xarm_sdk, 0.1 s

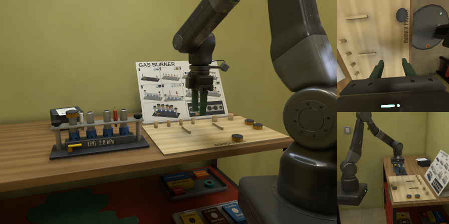R 435 183 120, 0 1 -100, -97 -25 0, 52. Base. Camera -409 337 325, 97 -6 -24, -6 -100 -1
arm.set_servo_cartesian([435.1, 183.4, 119.5, -179.8, 0.5, -75.6])
arm.set_gripper_position(399)
base.move(0.0, 0.0, 0.0)

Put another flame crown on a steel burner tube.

arm.set_servo_cartesian([432.1, 132.9, 110.1, -179.9, 0.1, -75.6])
base.move(0.0, -0.1, 0.0)
